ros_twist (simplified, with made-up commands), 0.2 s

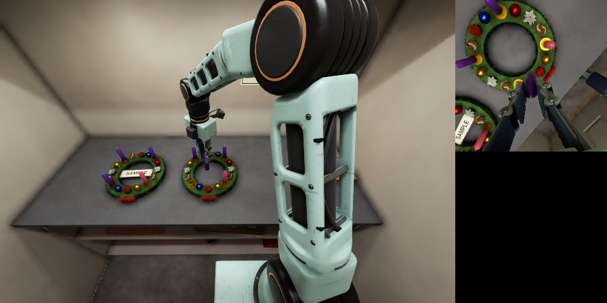R 456 222 232, 0 0 -100, -64 -77 0, 18. Base. Camera 1 135 727, 70 0 -72, -1 -100 0

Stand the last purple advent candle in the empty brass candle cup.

twist: {linear: {x: -0.016, y: 0.210, z: -0.066}, angular: {x: -0.02, y: 0.01, z: 0.02}}
gripper: {position: 0.010}
cmd_vel: {linear: {x: 0.000, y: 0.000}, angular: {z: 0.00}}
